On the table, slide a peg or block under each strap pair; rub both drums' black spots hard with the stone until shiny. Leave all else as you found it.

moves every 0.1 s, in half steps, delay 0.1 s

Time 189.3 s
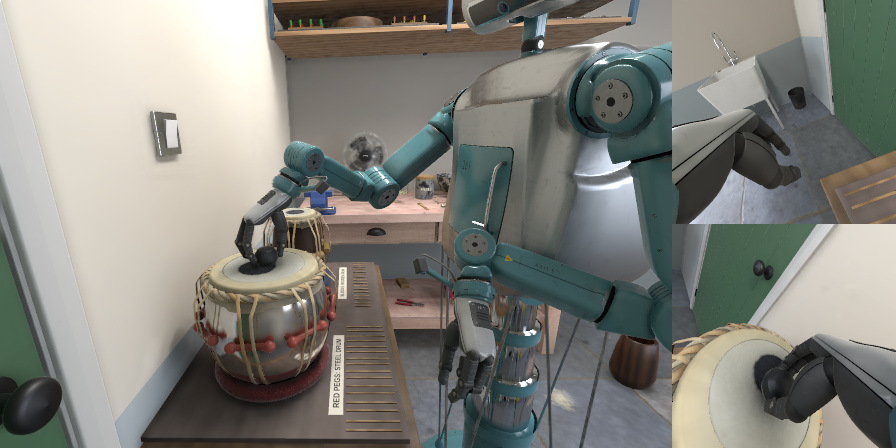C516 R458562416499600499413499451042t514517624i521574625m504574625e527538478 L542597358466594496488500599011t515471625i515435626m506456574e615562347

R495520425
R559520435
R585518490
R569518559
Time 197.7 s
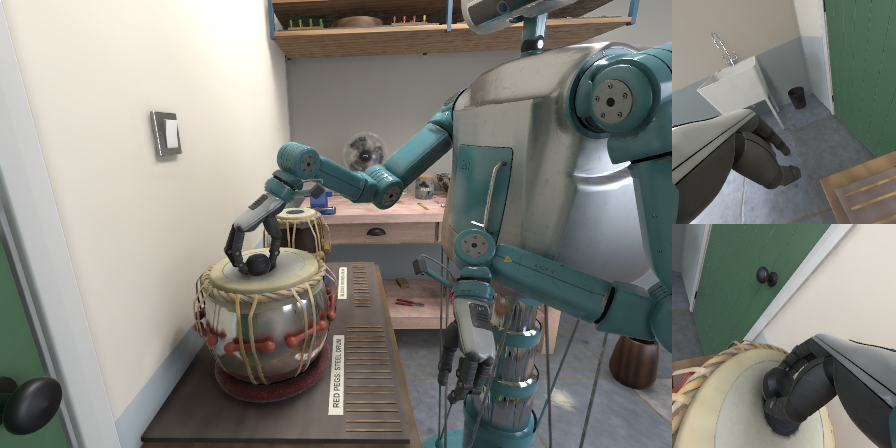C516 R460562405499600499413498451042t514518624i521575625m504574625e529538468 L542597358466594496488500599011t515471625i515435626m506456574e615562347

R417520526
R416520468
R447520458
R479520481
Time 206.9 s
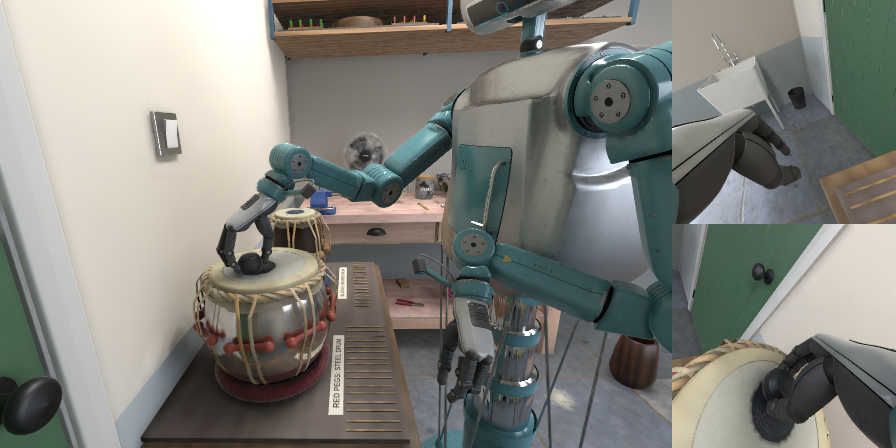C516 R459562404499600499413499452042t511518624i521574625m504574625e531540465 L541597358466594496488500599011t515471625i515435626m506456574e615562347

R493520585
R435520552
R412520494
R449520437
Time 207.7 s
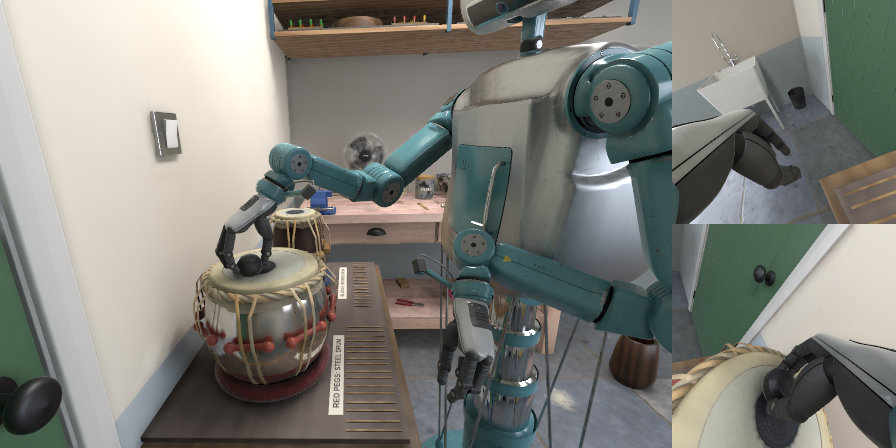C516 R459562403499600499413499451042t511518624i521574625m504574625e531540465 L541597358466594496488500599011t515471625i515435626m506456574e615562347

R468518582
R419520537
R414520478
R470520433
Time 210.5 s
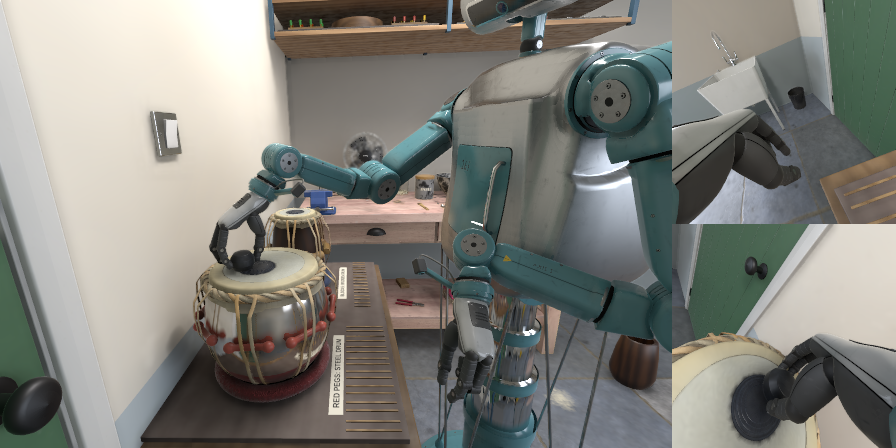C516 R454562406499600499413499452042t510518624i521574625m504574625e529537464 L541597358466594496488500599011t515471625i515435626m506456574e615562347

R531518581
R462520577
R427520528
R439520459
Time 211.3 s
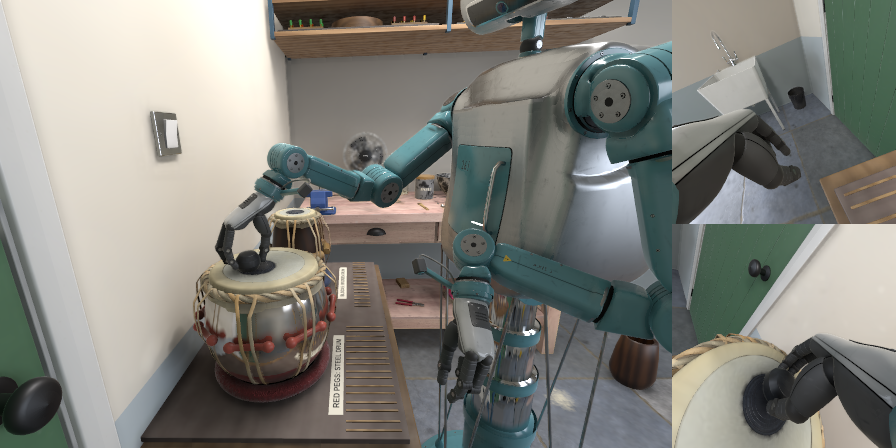C516 R458562406499600499413499451042t511518624i521574625m504574625e531540465 L541597358466594496488500599011t515471625i515435626m506456574e615562347

R511518583
R441520559
R418520501
R446520439
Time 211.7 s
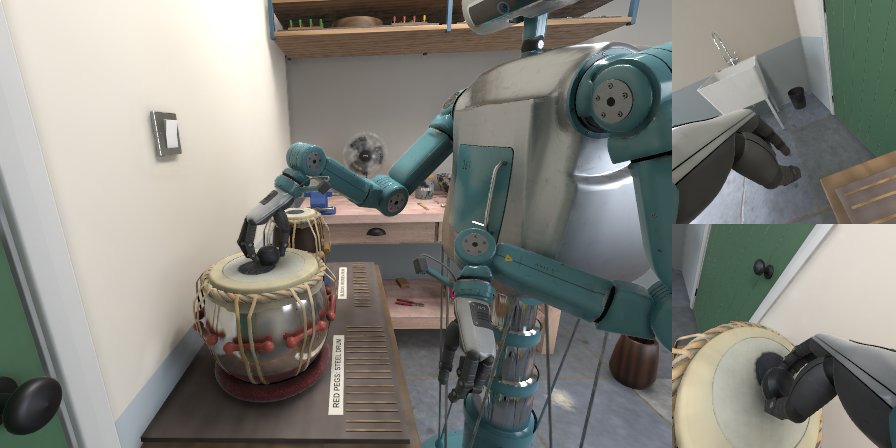C516 R456562417499600499413499451042t513517624i521574625m504573625e529539470 L542597358466594496488500599011t515471625i515435626m506456574e615562347

R506520417
R569518439
R587518497
R560518562
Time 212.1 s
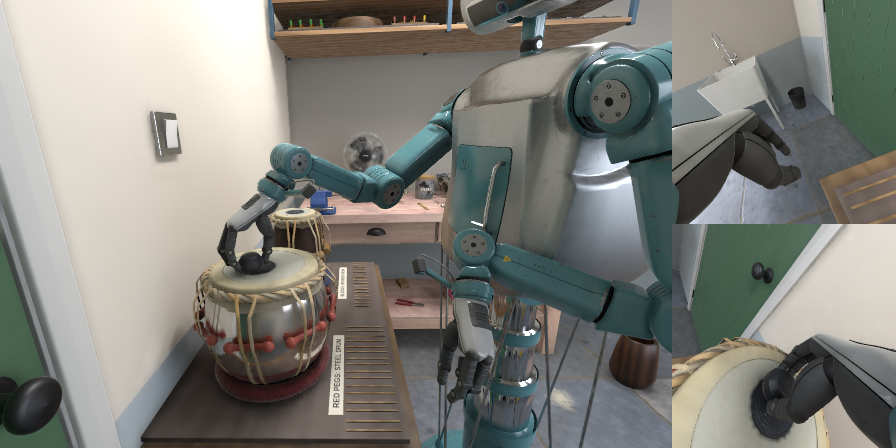C516 R460562404499600499413499452042t511518624i521574625m504574625e532541464 L541597358466594496488500599011t515471625i515435626m506456574e615562347

R498518583
R432520560
R411520502
R435520441t504542486
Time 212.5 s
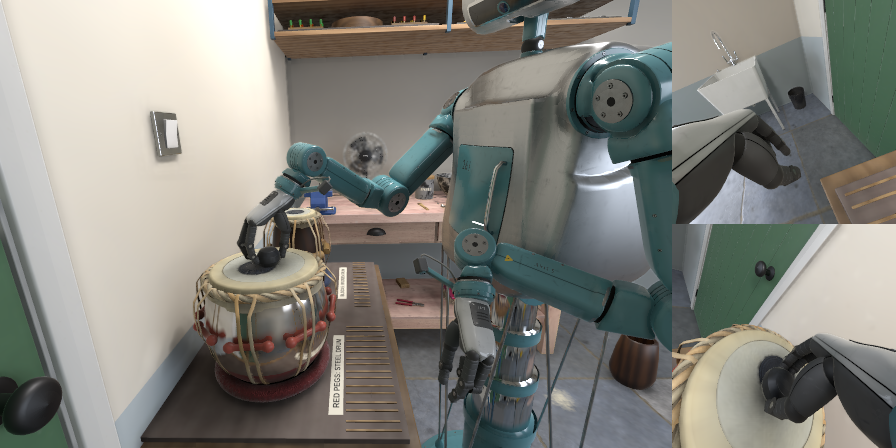C516 R457562415499600499413499451042t513517624i521574625m504573625e528538469 L542597358466594496488500599011t515471625i515435626m506456574e615562347

R491518417
R556518434
R580518486
R568518552
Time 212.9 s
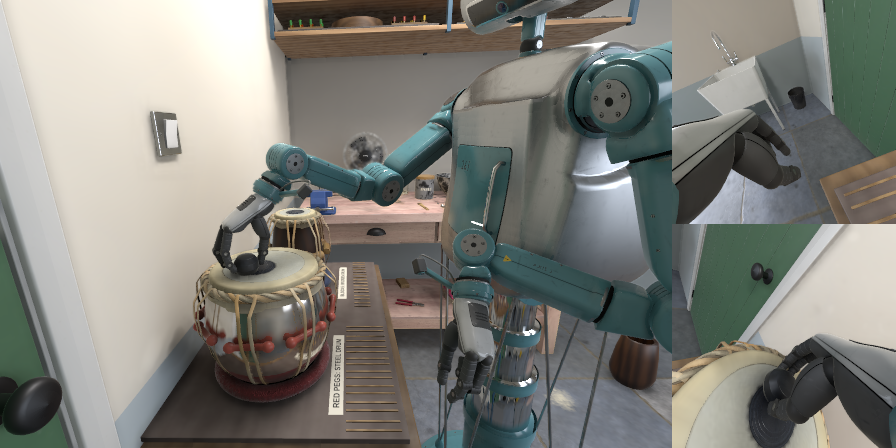C516 R458562402499600499413499451041t508518623i521574625m504575625e531538462 L541597358466594496488500599011t515471625i515435626m506456574e615562347

R514518585
R448520579
R411520530
R414520467
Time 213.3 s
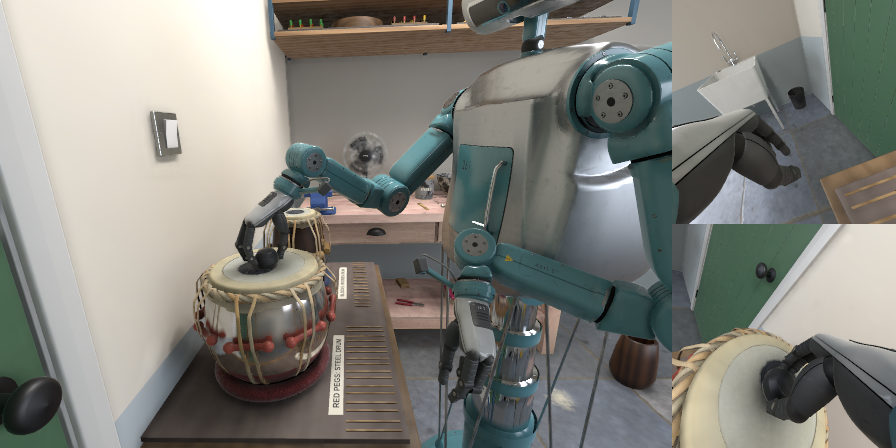C516 R457562414499600499413499451042t510517624i521574625m504574625e529538468 L542597358466594496488500599011t515471625i515435626m506456574e615562347

R465520429
R533518425t510542486
R574518469
R580518537
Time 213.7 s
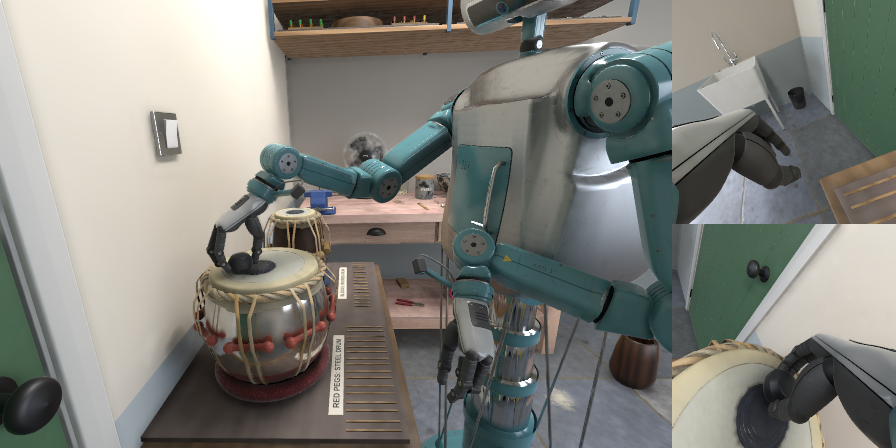C516 R451562403499600499412499452041t507518623i521573625m504574625e526532460 L541597358466594496488500599011t515471625i515435626m506456574e615562347

R537518583
R471520592
R424520552
R413520488
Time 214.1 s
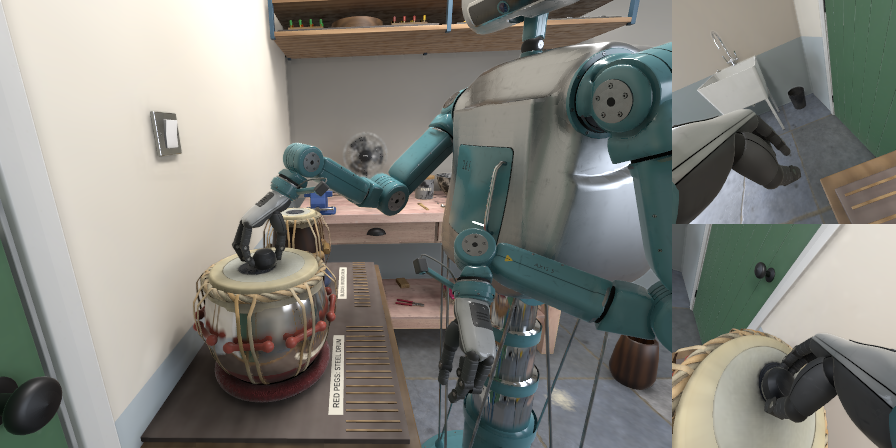C516 R456562414499600499413499451042t514517624i521574625m504573625e529538469 L542597358466594496488500599011t515471625i515435626m506456574e615562347

R434520455
R467520468
R490520492
hold
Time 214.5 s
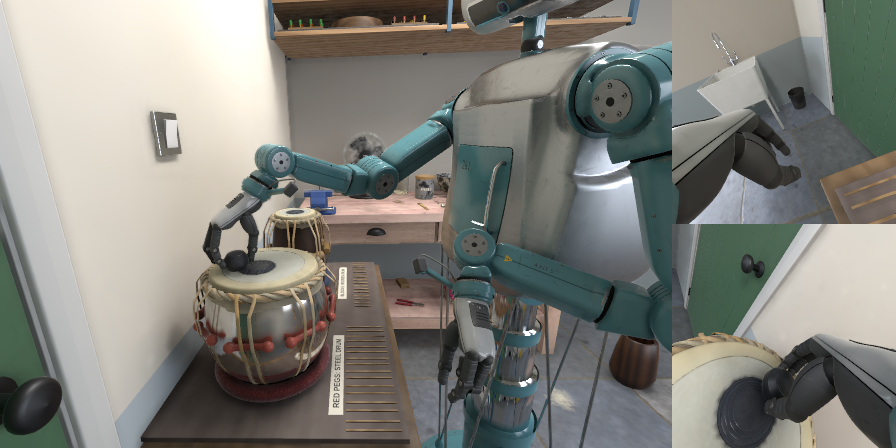C516 R446562409500600499413500451042t512517624i521573625m504573625e524529462 L542597358466594496488500599011t515471625i515435626m506456574e615562347

Rt505542485
R504520495
R536520473
R572520459
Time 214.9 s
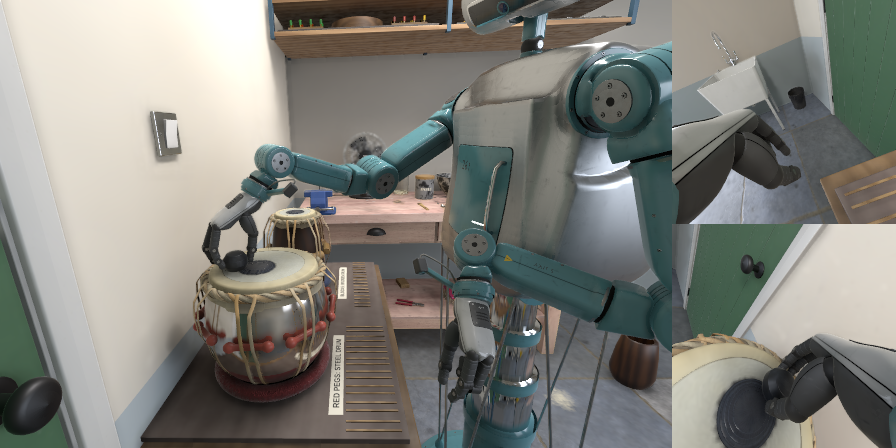C516 R446562408499600499412499452042t510518624i521574625m504574625e525531462 L542597358466594496488500599011t515471625i515435626m506456574e615562347

R589520498
R577518555
R518520593
R455520588
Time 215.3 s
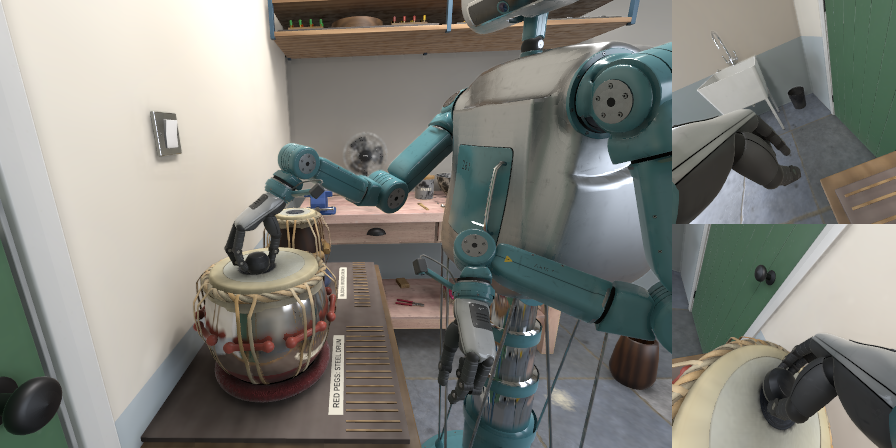C516 R461562410498600498413498451041t510518624i521574625m504575625e532542469 L542597358466594496488500599011t515471625i515435626m506456574e615562347

R421520532
R427520467
R482520429
R543520427
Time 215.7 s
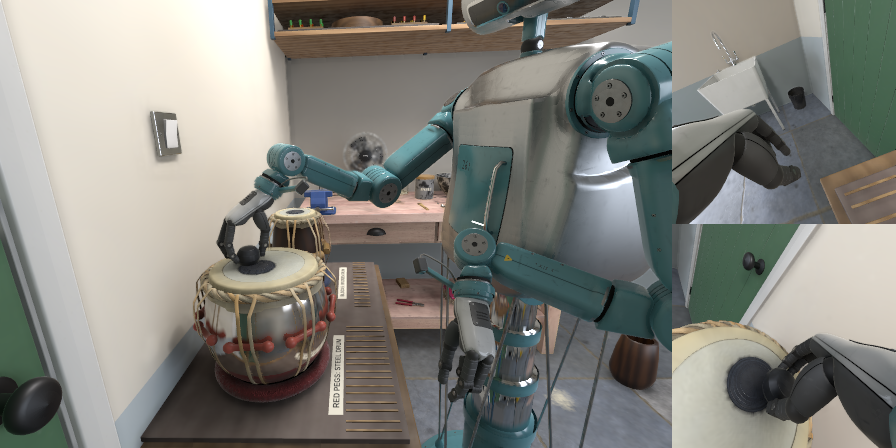C516 R449562414500600499412499452041t509517624i521573625m504574625e526534467 L542597358466594496488500599011t515471625i515435626m506456574e615562347

R585518475t511541486m501485496
R591518535
R542518580
R481520589
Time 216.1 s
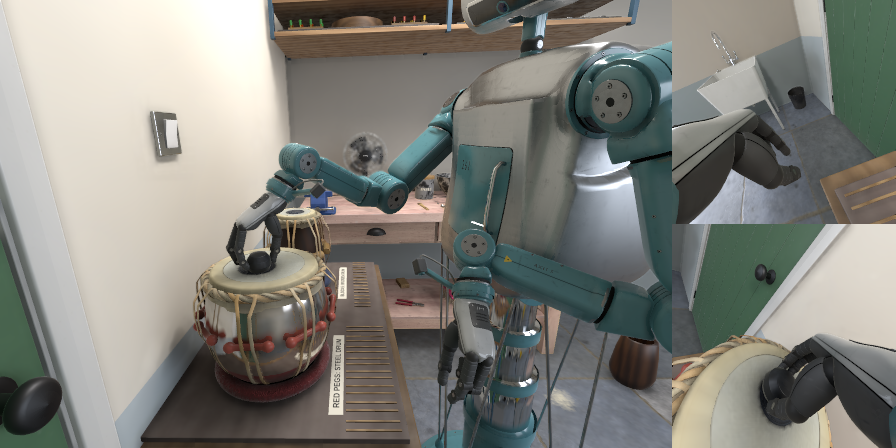C516 R462562410498600498413498451042t512518624i521574625m504574625e533544469 L542597358466594496488500599011t515471625i515435626m506456574e615562347

R431520546
R419520488
R461520435t503542486m500487496
R520520415
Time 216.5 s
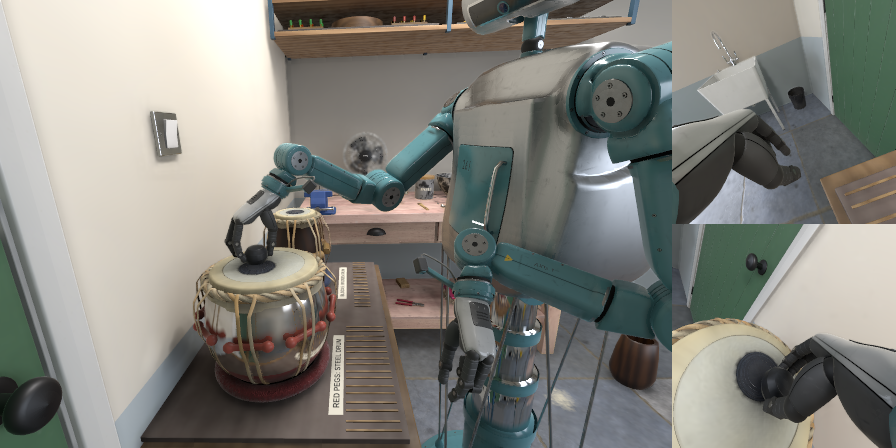C516 R452562416500600499413499452042t515517624i521574625m504573625e528538469 L542597358466594496488500599011t515471625i515435626m506456574e615562347

R573518449
R595518504
R557518563
R500518588
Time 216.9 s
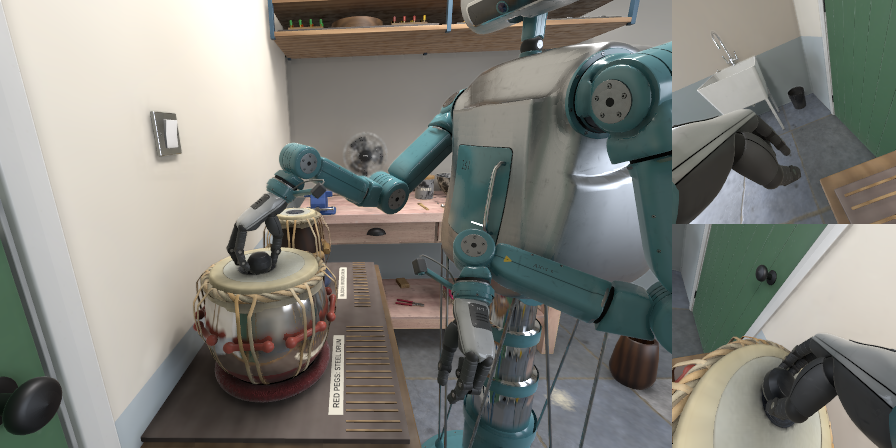C516 R463562408498600499413498451041t511518624i521574625m503574625e534544467 L542597358466594496488500599011t515471625i515435626m506456574e615562347

R440520556
R413520498
R444520440
R501520415t504542486
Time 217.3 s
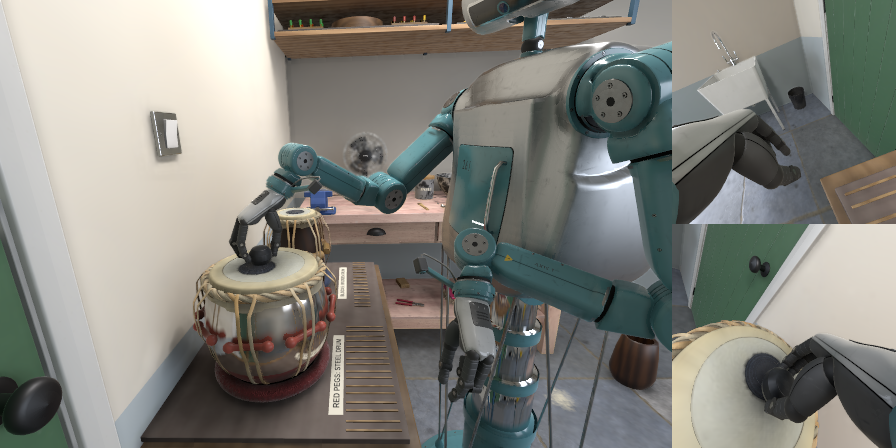C516 R453562414500600499413499452042t512517624i521573625m503573625e528536466 L542597358466594496488500599011t515471625i515435626m506456574e615562347

R563518443t508542486
R591518497
R555518558
R493520585
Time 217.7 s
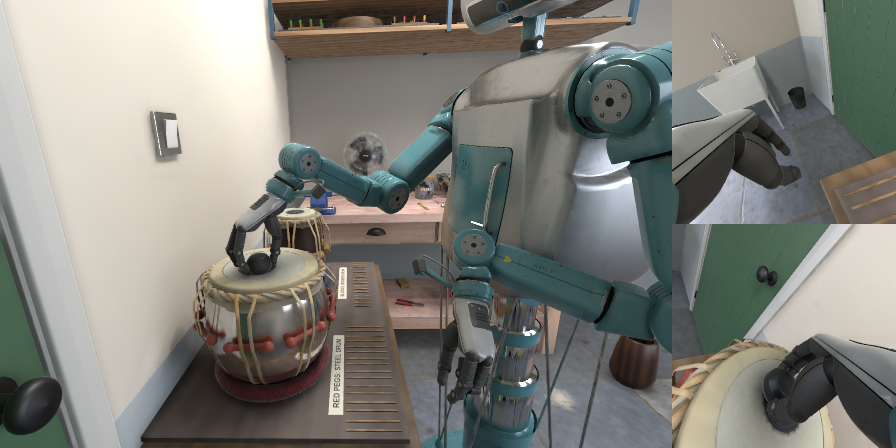C516 R462562405499600499413498452041t511518624i521574625m503574625e533541463 L541597358466594496488500599011t515471625i515435626m506456574e615562347

R435520552
R412520494
R451520438
R508520417
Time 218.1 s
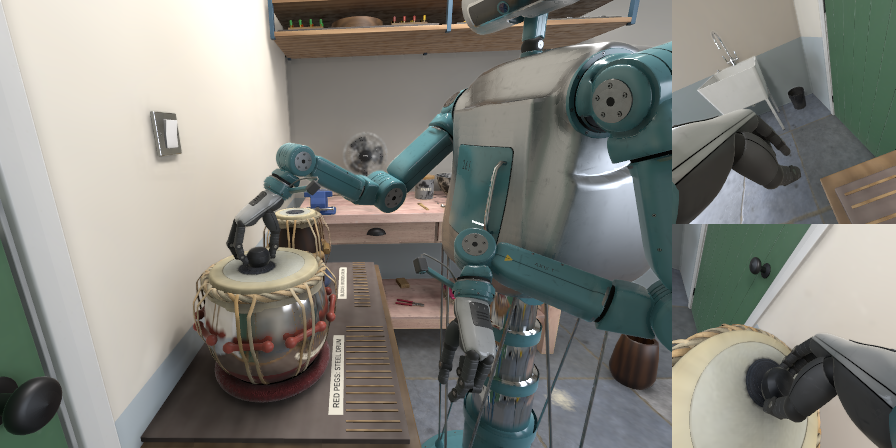C516 R452562411500600499412499452042t514517624i521574625m503573625e527535464 L542597358466594496488500599011t515471625i515435626m506456574e615562347

R563518458
R583518519
R535518571
R468520582
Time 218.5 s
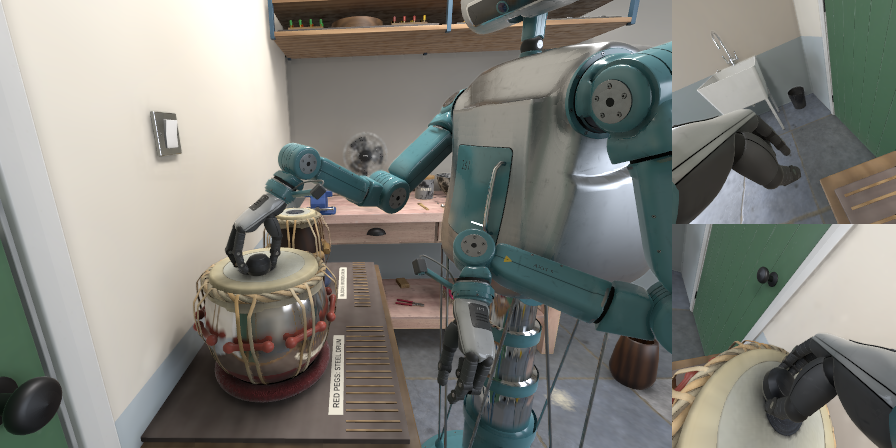C516 R463562406499600499413498451042t513518624i521574625m503574625e533542465 L542597358466594496488500599011t515471625i515435626m506456574e615562347

R419520537
R414520478
R470520433
R534518427
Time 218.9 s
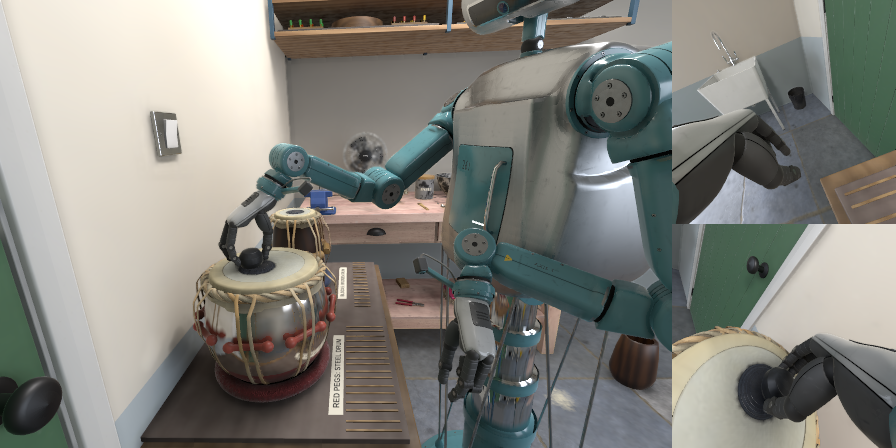C516 R451562411500600499413499451042t514517624i521574625m503573625e527535464 L542597358466594496488500599011t515471625i515435626m506456574e615562347

R572518480
R571518549
R516520587
R453520583
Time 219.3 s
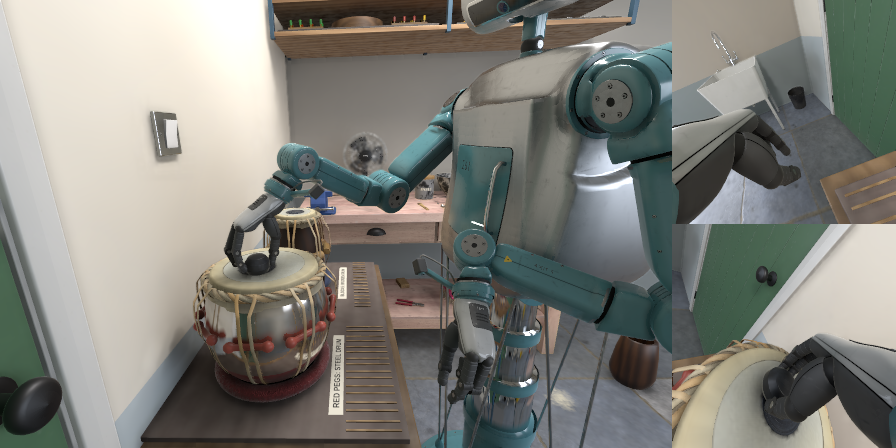C516 R461562408499600499413498451042t514518624i521574625m503573625e532542466 L542597358466594496488500599011t515471625i515435626m506456574e615562347

R415520525
R416520468
R447520458
R479520481
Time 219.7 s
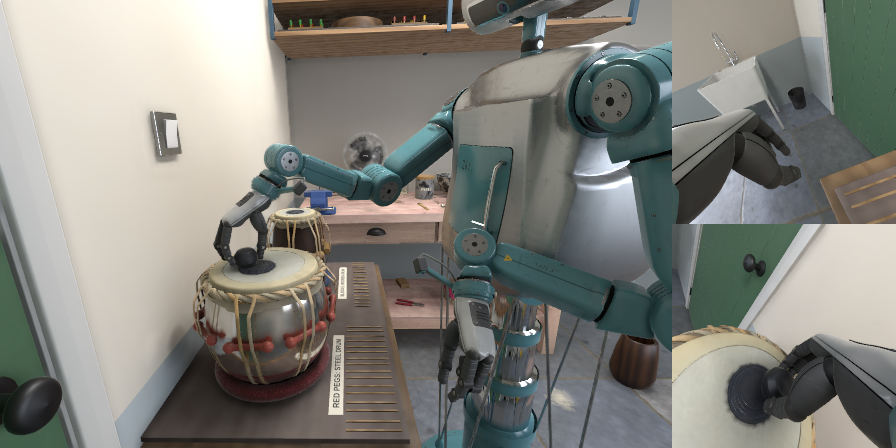C516 R448562412500600499413499451042t514517624i521574625m503573625e525532464 L542597358466594496488500599011t515471625i515435626m506456574e615562347

hold
R499520502
hold
R520520486
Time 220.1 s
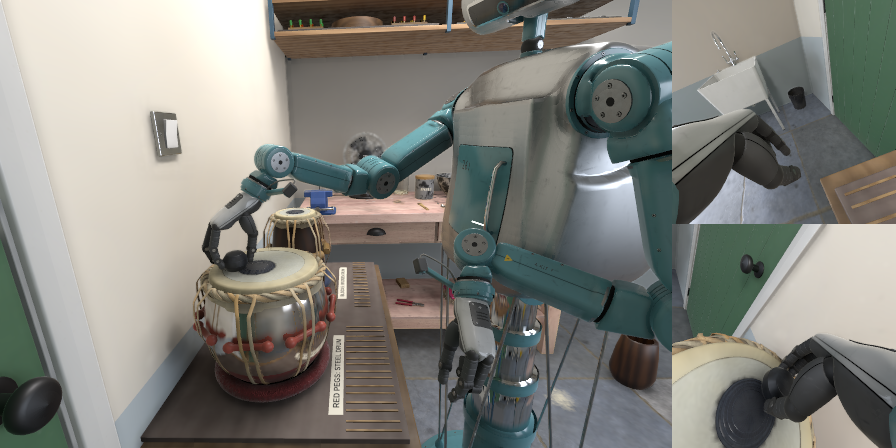C516 R445562409499600499413499451042t514517624i521574625m503573625e524529462 L542597358466594496488500599011t515471625i515435626m506456574e615562347

R556520460
R584520472
R587518529
R544520579
